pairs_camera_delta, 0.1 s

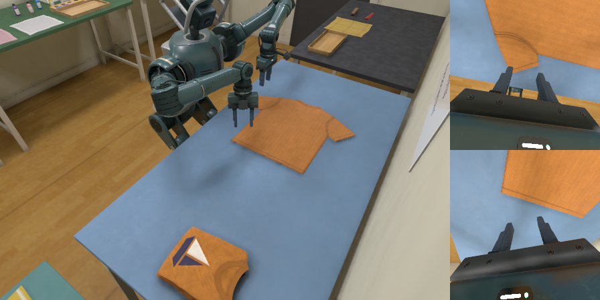R 72 -104 1124, 5 85 52, 100 -2 -6, 50. L 184 -320 1328, 1 72 70, -56 58 -59, 50. Base. Camera 1643, 0 -71 -70

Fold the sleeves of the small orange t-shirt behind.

R: position x=+0 y=+5 z=+24 rotation rx=+3.0 ry=+5.3 rz=+4.9 grip=-4 | L: position x=-4 y=+8 z=+24 rotation rx=+0.1 ry=+0.0 rz=+0.4 grip=-4 | base forward=+0 left=+0 turn_left=+0.0
